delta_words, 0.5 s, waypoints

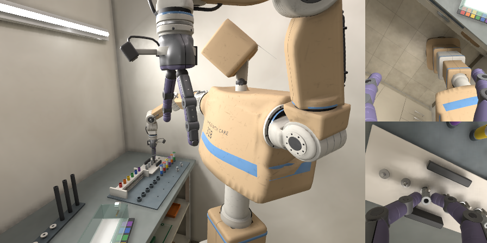R -209 590 1242, 1 100 -3, 5 -3 -100, 12, tips 0 -14 145, 0 14 146. L -11 92 336, 0 100 0, -33 0 94, 126, tips 0 75 146, 0 -74 147. Base. Camera 646, 0 25 97, 100 1 0

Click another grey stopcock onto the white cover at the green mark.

R right 30 up 40 near 20 tipaway 0 open 14t500493501i500506500 L right 0 tipaway 0 B500500500
